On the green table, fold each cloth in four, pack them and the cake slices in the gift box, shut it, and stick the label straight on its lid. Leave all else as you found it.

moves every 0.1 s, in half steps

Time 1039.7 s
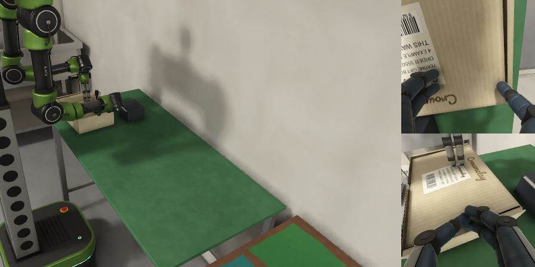C531 R380739682469561573592499540000t500495645i512504646m488502645e356689586 L353740730500600503457497590085t500552645i512449646m488450647e284689674

L491504484506500500500m500499501
R497508497m500500501 L487506482506500500500
L484506482506500500500m500497501
L484506482
L484506482m500497500
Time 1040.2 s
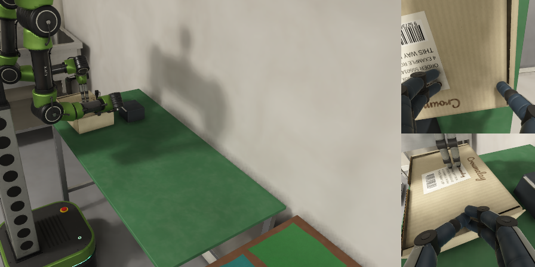C531 R380739682469561573592499540000t500494645i512504646m488502645e356689586 L351740727502600506457495590085t500552645i512449646m488451647e280688673

L481508482m500496500
L481506482501500501500
L482506484
R497508497 L482506484503500500500
Rt500501499 L482506484
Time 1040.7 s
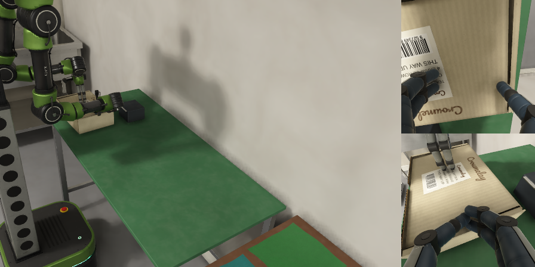C531 R380739682469561573592499540000t500494645i512504646m488502645e356689586 L348740724502600507456495590086t500552645i512449646m488449647e276687671

L482506484
L482506484501502501500
L482506484m500499500
L482506484
L482506484i500500501
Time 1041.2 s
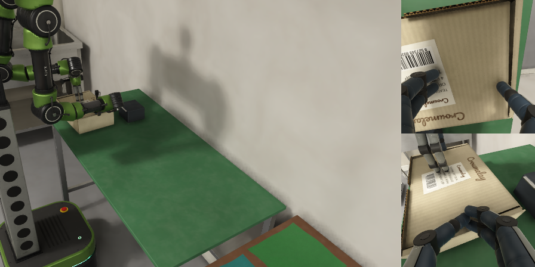C531 R380739682469561573592499540000t500494644i512503646m488502645e357689586 L345740721503600507457495590086t500552645i512450646m488448647e271686670

L481506485m500501500
L481506485m500501500
L482506486
L484506485m500501500
L482506484
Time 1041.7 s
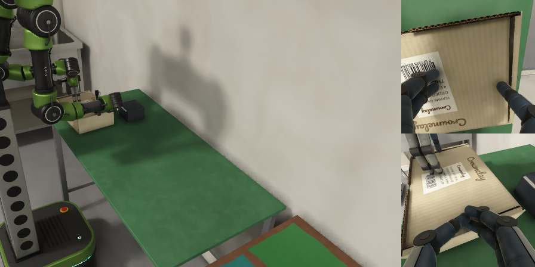C531 R380739682469561573592499540000t500494644i512503646m488502645e356689586 L342740719502600507457495590086t500552645i512450647m488449647e268685669

L482506484m500501500
L482506484
L485506484
Rt500501500 L489506483
Rm500501501 L495506480
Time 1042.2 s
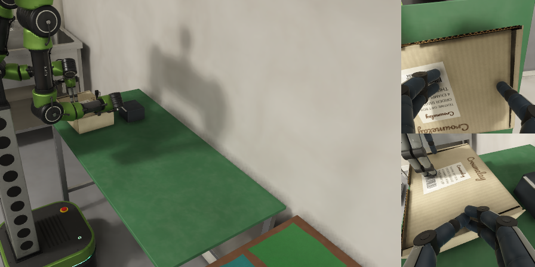C531 R380739682469561573592499540000t500494644i512503646m488502645e356689586 L340741716502600507457495590085t500552645i512451647m488449647e264684669

L501506480i500498500
Rm500501500 L505506479
L509506481i500495500
L511504482i500493500
L512504484i500492500
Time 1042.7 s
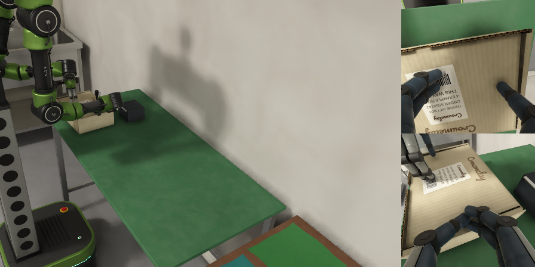C531 R380739682469561573592499540000t500494644i512503646m488503645e356689586 L341741712502600507457495590084t500552645i512453646m488450647e264684672

L514506482i500491500
L514504482
L514506482
L513504485i500494500m500499500
L510506488
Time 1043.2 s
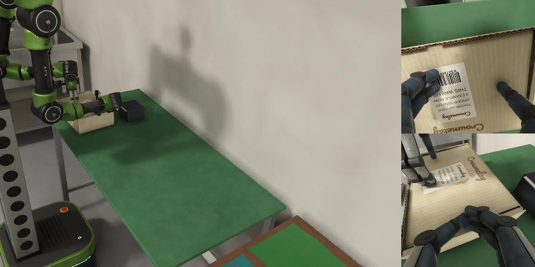C531 R380739682469561573592499540000t500494644i512503646m488503645e356689586 L344741709502600507457495590086t500552645i512449646m488450647e265684674

L508506490
Li500496501
Lm500498500
hold
Lm500499500
hold
Lm500501500
L503504500
L506504503
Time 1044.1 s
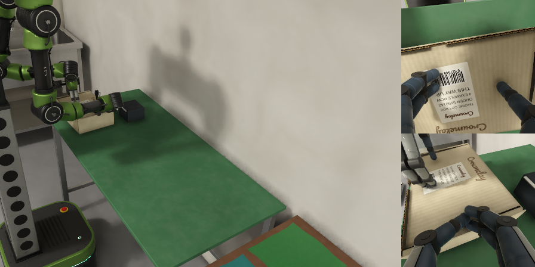C531 R380739682469561573592499540000t500494644i512503646m488503645e357689586 L344741708502600506457495590086t500552645i512449647m488449647e266685675

L511504506i500496500
L514504509
L516504512
L516504512
L516504512i500501500
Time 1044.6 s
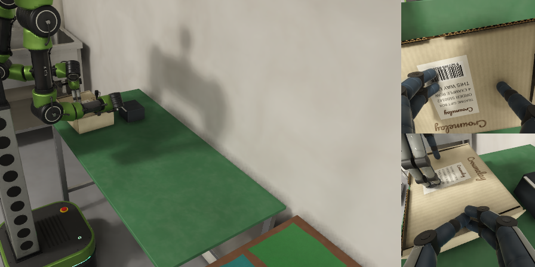C531 R380739682469561573592499540000t500494644i512503646m488503645e357689586 L347741710502600506457495590088t500552645i512445646m488449647e269685674

Rm500500501 L516504512i500503500
L515504513i500504500
L515504513i500505500
L515504513i500505501
L516504515i500505501
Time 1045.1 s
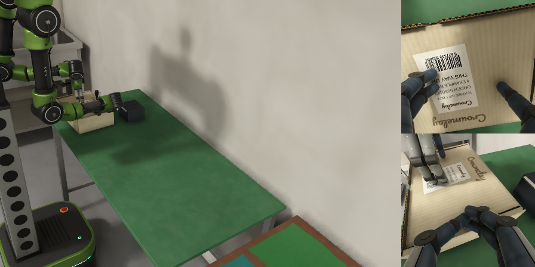C531 R380739682469561573592499540000t500494644i512503646m488503645e357689586 L350741712502600506457495590087t500552645i512447646m488449646e272686674

L516504515501500501500i500505501
L515504513
L515504513i500505501
L515504513
L516504515
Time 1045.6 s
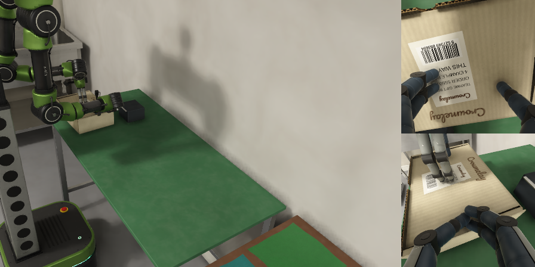C531 R380739682469561573592499540000t500494644i512503646m488503645e357689586 L353740715502600506458496591086t500552645i512449646m488449646e276687675

L513504515503498503500i500504501
L513504515
L516504515i500504501
L516504515501500501500
L516504515
